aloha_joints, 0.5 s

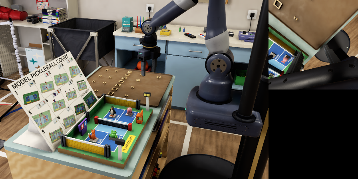R joints 5 18 111 0 52 28, 385 -28 176, 0 0 -100, -53 -85 1, 60. Torso joints 441. Base. Camera 120 1118 656, 25 -86 -44, -96 -29 1
[0.084, 0.309, 1.933, -0.006, 0.900, 0.483, 0.55, 0.441, 0.000, 0.000, 0.000]

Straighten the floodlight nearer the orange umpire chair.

[-0.004, 0.305, 1.955, 0.047, 0.897, 0.402, 0.33, 0.441, 0.000, 0.000, 0.000]
